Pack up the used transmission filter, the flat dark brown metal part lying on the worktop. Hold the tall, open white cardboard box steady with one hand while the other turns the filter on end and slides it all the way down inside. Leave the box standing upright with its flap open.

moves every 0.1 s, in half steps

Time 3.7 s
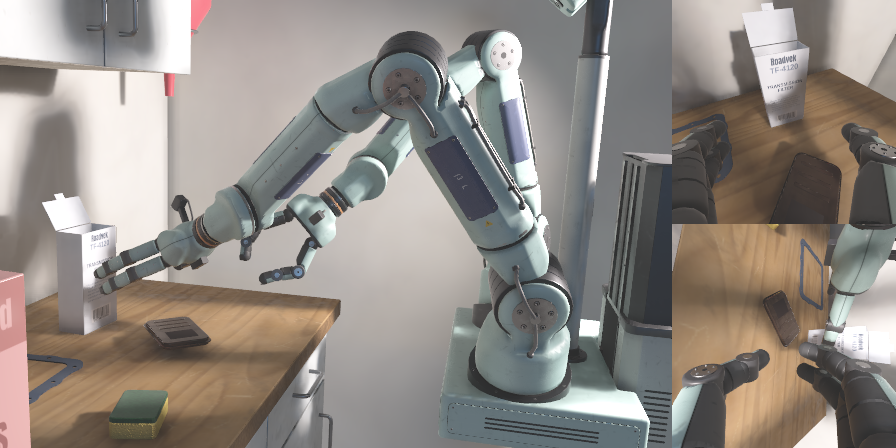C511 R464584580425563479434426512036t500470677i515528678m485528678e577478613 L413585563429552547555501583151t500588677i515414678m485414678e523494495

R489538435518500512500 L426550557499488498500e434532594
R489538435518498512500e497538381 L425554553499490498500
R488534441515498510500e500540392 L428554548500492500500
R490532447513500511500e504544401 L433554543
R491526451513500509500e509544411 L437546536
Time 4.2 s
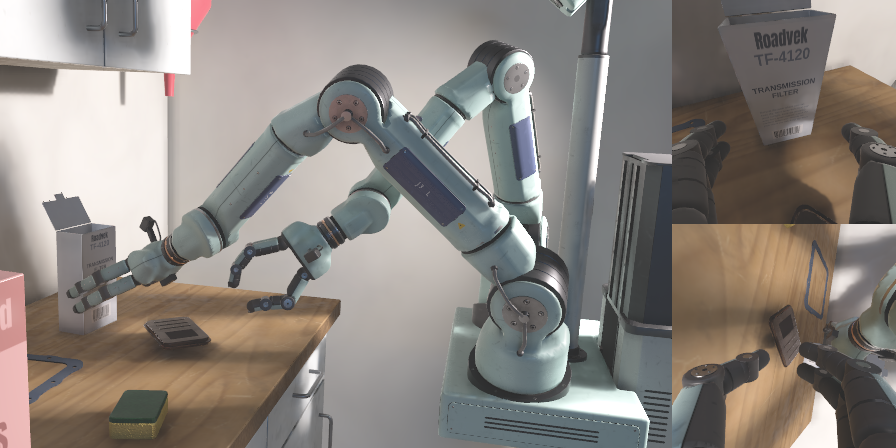C511 R461593566420559487441420501036t500470677i515529678m485529678e576488583 L396597575427554542550500587151t500588677i515414678m485414678e506505515

R495524458510500508500e512542422 L440534531
R495520466508498508500 L446520529
R495516474508500506500 L455514525
R496508485 L463508518e481528522
L474504511e486520518
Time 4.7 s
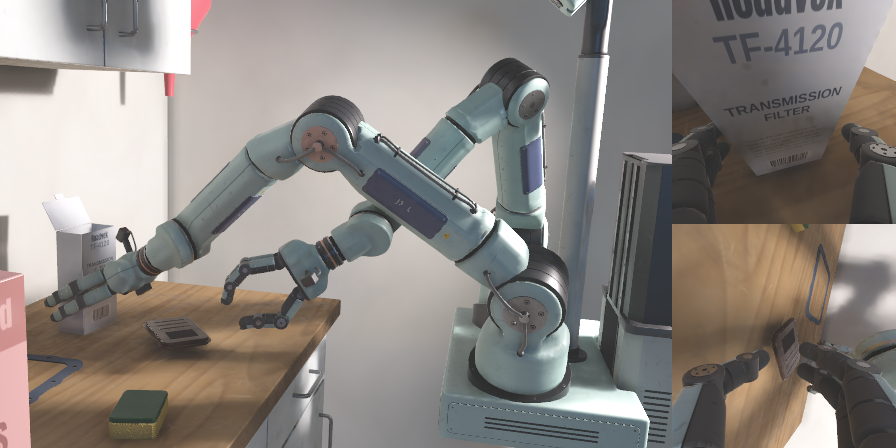C511 R459598556417555492446416494036t500470677i515529678m485529678e579496568 L381605583426553542549500587151t500588677i515414678m485414678e497516521

L486502508e492510510
Le497504505
R502500499
hold
hold
hold
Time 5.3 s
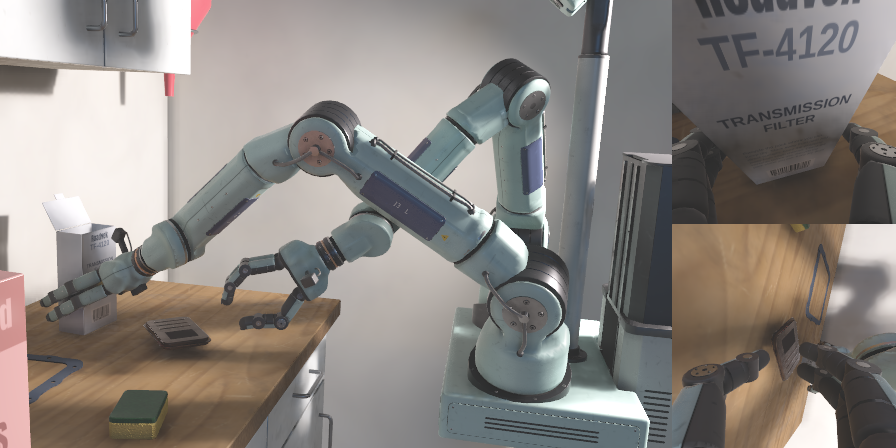C511 R459598556417555492446416494036t500470677i515529678m485529678e579496568 L380605584426553541549500587151t500588677i515414678m485414678e496518523

R491520498 Lt500498500i500502500m500502500
R481540497 L502500501500502500500t500494500i500505500m500505500
R468554498 L502500501t500491500i500508500m500508500e502498499
R462550496 L504500499t500490500i500510500m500510500e503496503
R455532496 Lt500491500i500510500m500510500e503496503
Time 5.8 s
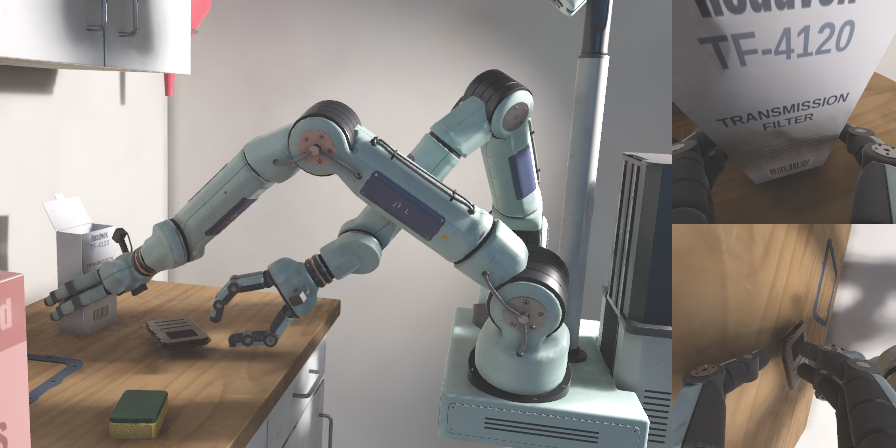C511 R454608556417555492446416494036t500470677i515529678m485529678e570503564 L380605585426553542550500587133t500578677i515423678m485423678e496517523

R453512494 Lt500493500i500510500m500510500
R456502497 Lt500495500i500510500m500510500
R462500498 Lt500495500i500511500m500511500
R470500498 Lt500493500i500511500m500511500
R477500498 Lt500492500i500511500m500511500
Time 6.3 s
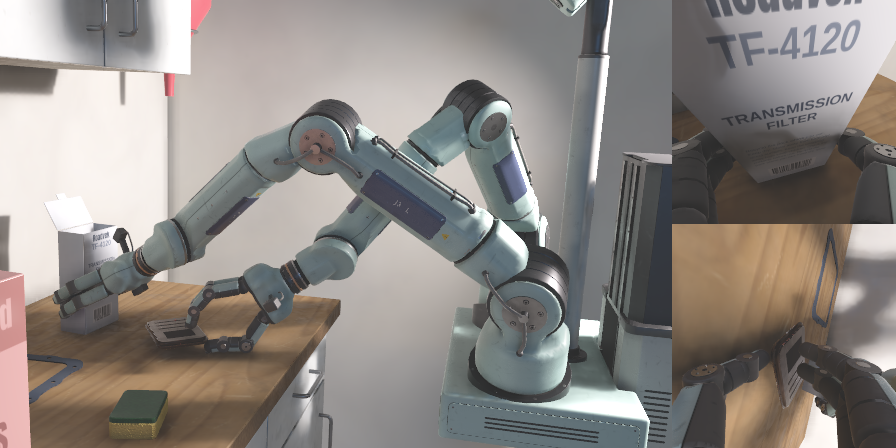C511 R444610554417555492446416495036t500470677i515529678m485529678e562507564 L380605585426553542550500587109t500569677i515437678m485438678e497517523

R487498499 Lt500503500i500501500m500499500
Lt500500501i500503500m500500501
R500498500 Lt500497501i500504500m500501500
Li500504500m500503500
Lt500492500i500508500m500507499
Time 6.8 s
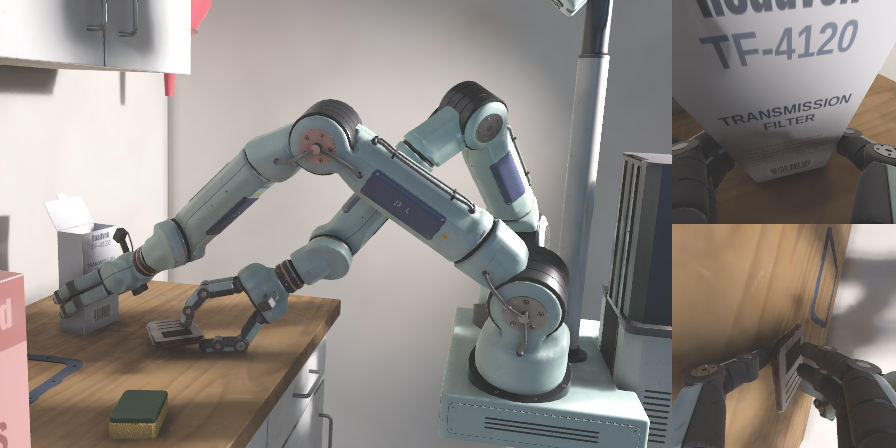C511 R441610554417555492446416494036t500470677i515529678m485529678e561507565 L380605585426553542550500587108t500569677i515438678m485440678e497517523

hold
R500500500 Li500508500m500506500
R506500498500502500500 Li500508500
R516500498500506500500
R522500490500510500500
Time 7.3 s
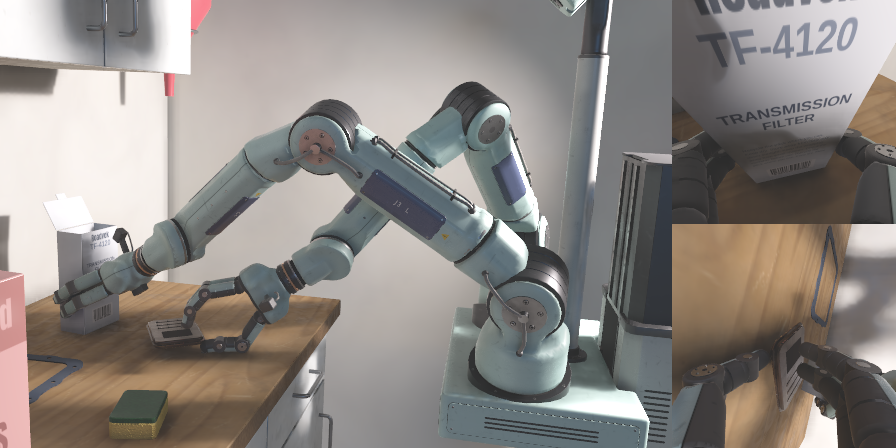C511 R443610554417555493446416496036t500470677i515529678m485529678e562508563 L380605585426553542550500587105t500567676i515438678m485441678e497517523

R521500478500512500500
R509500473500516500500
R497500474500516500500
R485500483500514500500
R475500500
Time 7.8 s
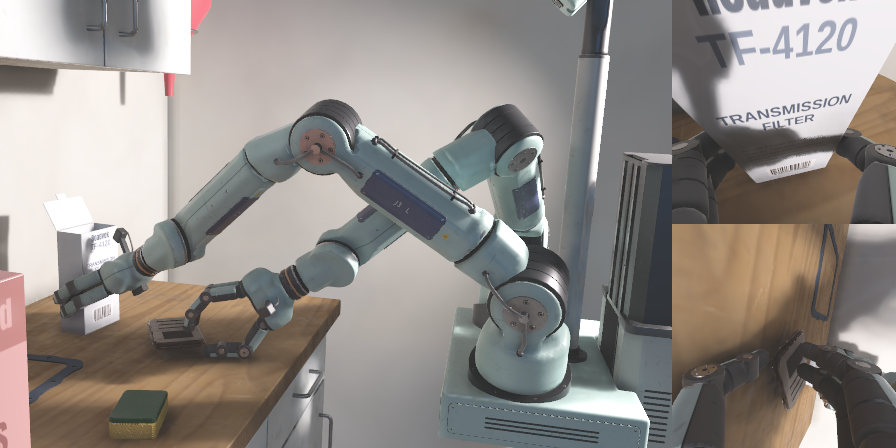C511 R444610549416555502445416502036t500470677i515529678m485529678e573518549 L380605584426553542550500587105t500567676i515438678m485441678e497517523

R475500513501504502500
R478500516
R488498509
R495498504
hold
